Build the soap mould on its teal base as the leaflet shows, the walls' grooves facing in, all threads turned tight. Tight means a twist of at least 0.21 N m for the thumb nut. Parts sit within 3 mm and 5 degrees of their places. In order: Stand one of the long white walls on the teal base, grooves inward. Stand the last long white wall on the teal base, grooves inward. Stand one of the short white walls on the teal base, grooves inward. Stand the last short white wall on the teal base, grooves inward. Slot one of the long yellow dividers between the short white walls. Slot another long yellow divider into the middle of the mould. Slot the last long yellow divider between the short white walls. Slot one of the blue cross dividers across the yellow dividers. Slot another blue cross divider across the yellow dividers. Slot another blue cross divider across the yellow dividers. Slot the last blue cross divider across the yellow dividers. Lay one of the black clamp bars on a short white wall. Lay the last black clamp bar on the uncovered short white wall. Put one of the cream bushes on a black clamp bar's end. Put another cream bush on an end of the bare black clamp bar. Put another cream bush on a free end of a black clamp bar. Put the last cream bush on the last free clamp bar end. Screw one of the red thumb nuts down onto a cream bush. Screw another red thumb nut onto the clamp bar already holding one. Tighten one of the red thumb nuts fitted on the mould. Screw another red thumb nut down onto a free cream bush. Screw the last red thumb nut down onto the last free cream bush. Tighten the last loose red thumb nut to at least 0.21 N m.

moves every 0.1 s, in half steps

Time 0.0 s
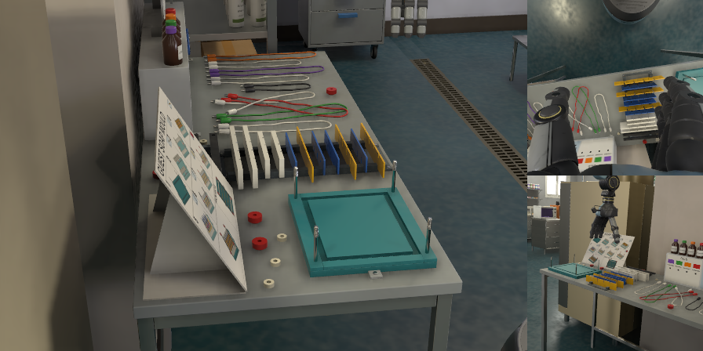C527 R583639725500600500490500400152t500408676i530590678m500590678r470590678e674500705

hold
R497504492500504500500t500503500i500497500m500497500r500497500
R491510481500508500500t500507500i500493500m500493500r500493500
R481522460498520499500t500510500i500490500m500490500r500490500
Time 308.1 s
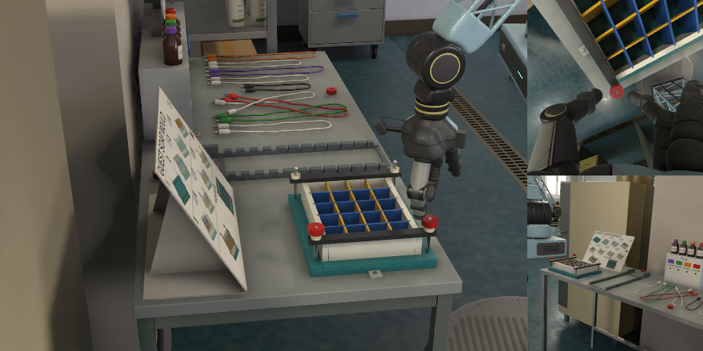C527 R569683575502600504536496593043t500466676i530618663m500532678r470618663e646531594

R467470496500392500500i500505496e463472538
R467478496500390500500i500505496r500506494e456476537
R464482496500392500500e451476539
R461484497500392500500i500505496r500505496e448478540
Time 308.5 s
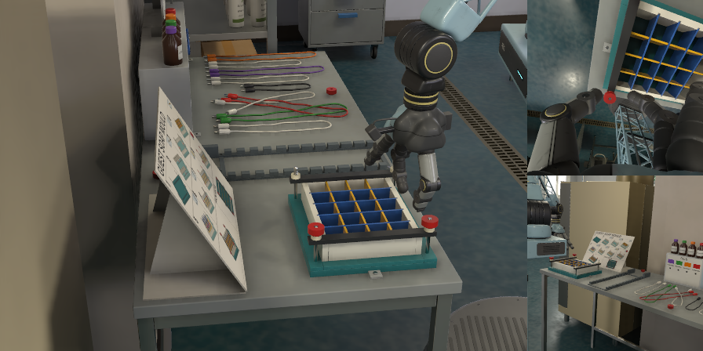C527 R562679575498600505461495592043t500466676i530622659m500532678r470620661e637525602

R461488497500392500500r500503497e446482541
R460490497500394500500e446486541
R461492497498396499500r500505496e443488542
R460494497498398499500i500502498r500505496
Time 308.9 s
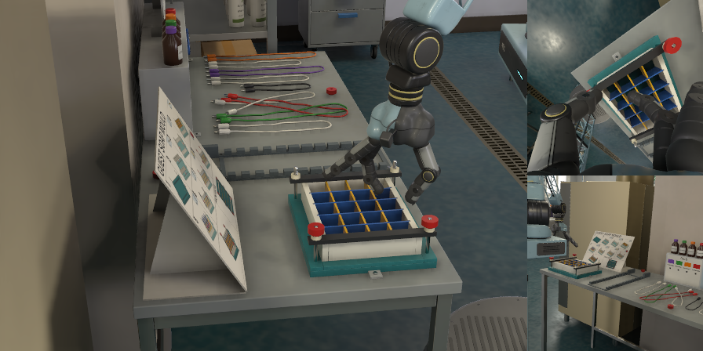C527 R555677574496600503413495550043t500466676i530623659m500532678r470619662e626523610

R457496498498398499500
R455496497500398500500r500503497
R453498496499398502500i500503497
R453498496497398501500
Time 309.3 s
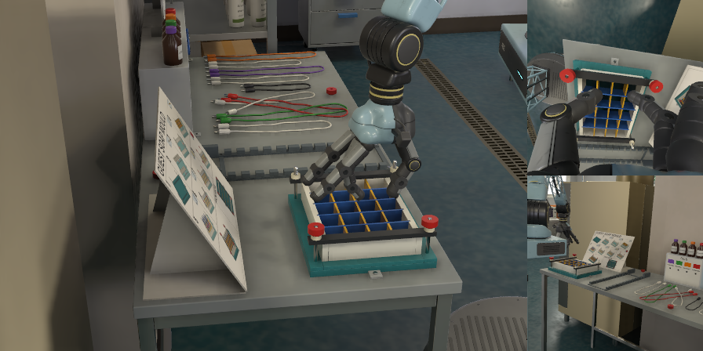C527 R545677573495600499404495471043t500466676i530623659m500532678r470624657e614522618

R453502496498398499500
R453502498498398499500
R457506498500398500500
R460506497500398500500
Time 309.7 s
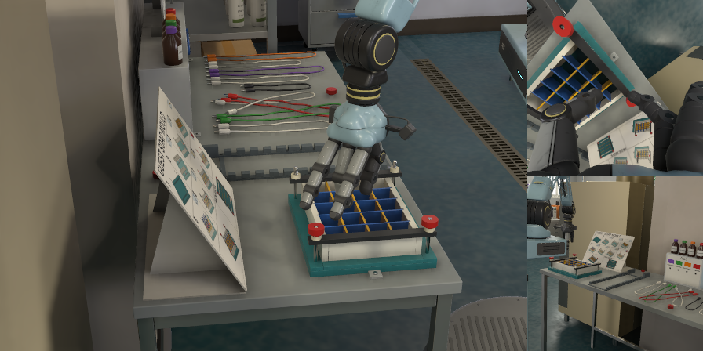C527 R537678572498600497440496420043t500466676i530622659m500532678r470625657e600525628

R460508497498398499500
R461510497498398499500
R463512498497398501500e440530538
R464514496497398501500
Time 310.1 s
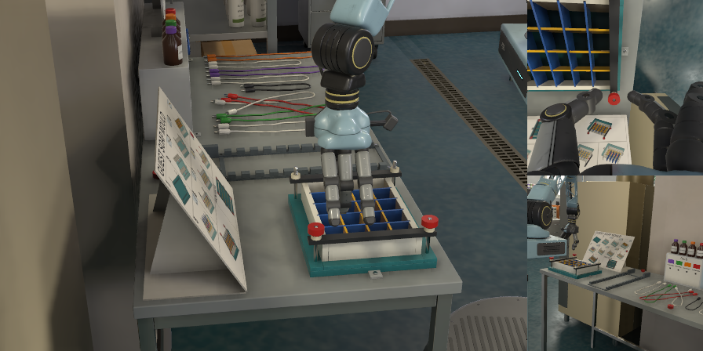C527 R529680571501600495516495401043t500466676i530622659m500532678r470625657e587530636

R467518496500398500500
R466524497500398500500
R469528496500400500500
R472536498498418499500
